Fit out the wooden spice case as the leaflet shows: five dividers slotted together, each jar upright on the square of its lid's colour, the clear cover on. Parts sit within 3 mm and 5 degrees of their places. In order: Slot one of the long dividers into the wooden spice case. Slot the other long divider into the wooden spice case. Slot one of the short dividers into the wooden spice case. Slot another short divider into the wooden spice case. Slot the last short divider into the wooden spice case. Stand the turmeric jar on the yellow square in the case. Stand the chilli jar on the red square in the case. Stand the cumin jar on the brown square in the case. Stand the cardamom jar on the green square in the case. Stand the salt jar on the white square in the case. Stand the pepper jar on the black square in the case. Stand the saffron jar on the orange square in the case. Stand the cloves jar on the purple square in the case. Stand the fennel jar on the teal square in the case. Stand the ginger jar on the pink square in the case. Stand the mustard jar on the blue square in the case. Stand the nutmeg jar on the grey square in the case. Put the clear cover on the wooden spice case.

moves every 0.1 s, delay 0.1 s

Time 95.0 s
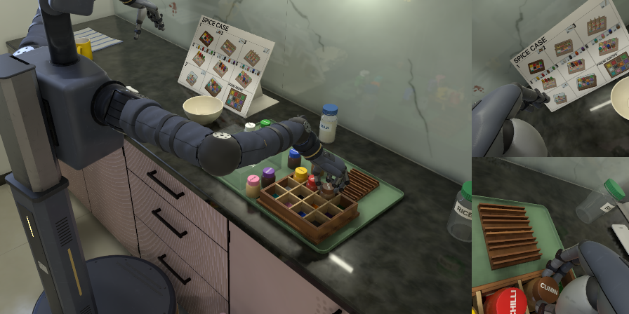C535 R568722530500600501600500493028t515524624i523568625m506568625r490543556l478542551e493653470 L426657666500600500437500422096t515512623i521394624m504394625r487393622l472396602e342640678

R500498500500501500500t500498500i500502500m500502500
R500493500t500497500i500504500m500503500
R499487502500500500500t500496500i500505500m500504500e498503497
R496484508500497500500t500493500i500508500m500509500r500498504l500499504
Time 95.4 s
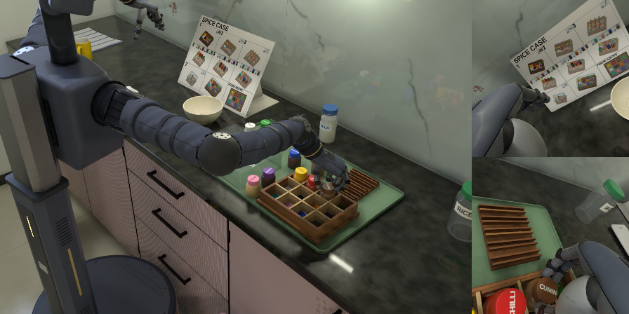C535 R569721530500600501600500492034t514521624i524570625m506570625r490543556l478542551e493653470 L426657666500600500437500422096t515512623i521394624m504394625r487393622l472396602e342640678

R492485518500494500500t501495500r500499504l500499503
R487488529500492500500r500498507l501498505
R483490540500490500500m501501500l500500503
R481493545500488500500r500499505l500500503
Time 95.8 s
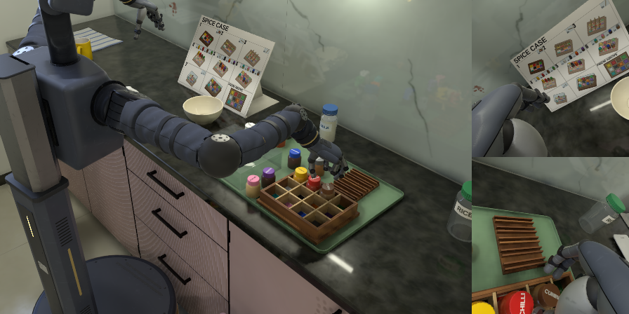C535 R565714537500600501600500500048t515516624i524578625m506579625r490541561l478540554e494655471 L426657666500600500437500422096t515512623i521394624m504394625r487393622l472396602e342640678

R481495546500488500500r500500502l500500502
R481497546500488500500r500500502
R481498546500488500500l501499502
R481498547500488500500
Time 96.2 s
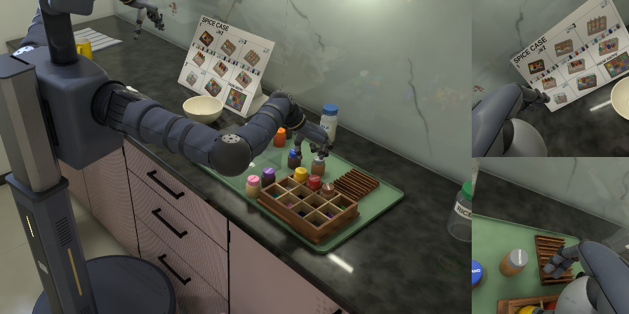C535 R557712558500600501598500519048t515515624i524578625m507579625r490540565l478540558e500659478 L426657666500600500437500422096t515512623i521394624m504394625r487393622l472396602e342640678

R480499547500488500500
R480500546500488500500
R481500546500488500500
R481500546500488500500
